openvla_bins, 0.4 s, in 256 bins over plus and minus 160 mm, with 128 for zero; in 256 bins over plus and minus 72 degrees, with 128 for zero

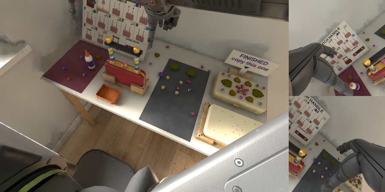R 36 -175 421, -4 50 87, 42 -78 47, 81, tips 13 -11 103, 20 89 104, 5 90 105, -9 33 57, -18 32 54. L -194 -278 467, -4 50 86, -41 78 -47, 81, tips 13 11 103, 20 -89 104, 5 -89 105, -8 -34 56, -18 -33 50. Base. Camera 644, 4 -50 -87

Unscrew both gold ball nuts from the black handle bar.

116 124 143 128 131 133 201 128 137 129 128 115 129 128 118 128 128 128 127 128 128 127 132 130 131 127 136 142 201 128 119 129 128 141 129 128 138 128 128 128 128 128 128 128 128 128 128
